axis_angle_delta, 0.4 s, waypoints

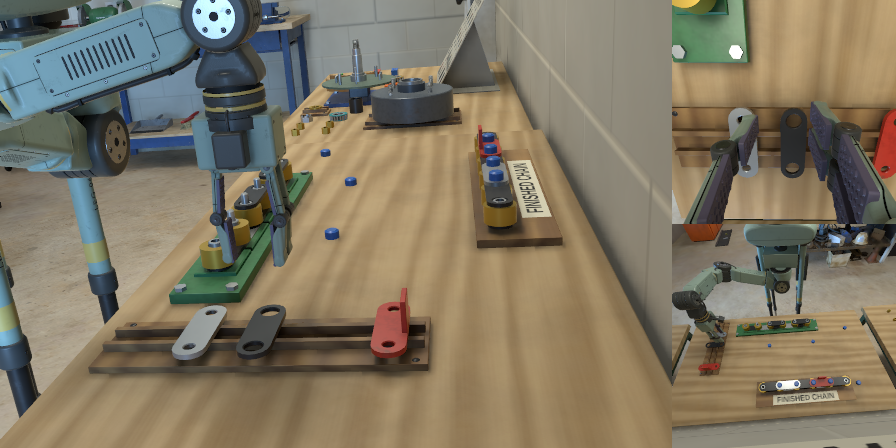R 631 -322 95, 0 1 -100, 99 11 0, 47. Base. Camera 933 -1031 380, -26 90 -33, 96 25 -9

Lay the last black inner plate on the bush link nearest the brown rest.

position: 1.9 -5.6 -3.0; rotation: -0.88 -0.48 -0.06 0.6
